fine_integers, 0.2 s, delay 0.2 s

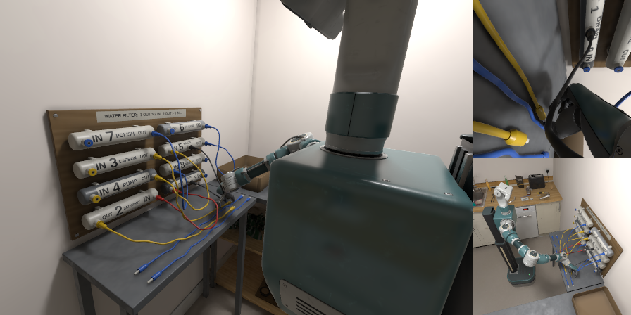R 621 -464 15, -3 -68 -73, 100 -4 0, 10, tips 15 29 124, 15 64 126, 7 43 74, -10 40 66, -21 39 59. Base. Camera 7 312 505, 58 -77 -27, -79 -61 5
62137,-46364,1457,18181,17564,-7222,1002,1466,2896,12444,1530,6447,12564,653,4349,7405,-967,4003,6609,-2142,3916,5925,0,0,0

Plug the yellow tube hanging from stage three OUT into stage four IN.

61203,-44372,1400,18223,17383,-7250,1047,1476,2903,12446,1519,6481,12565,650,4340,7405,-969,4006,6624,-2151,3916,5857,6,1,0
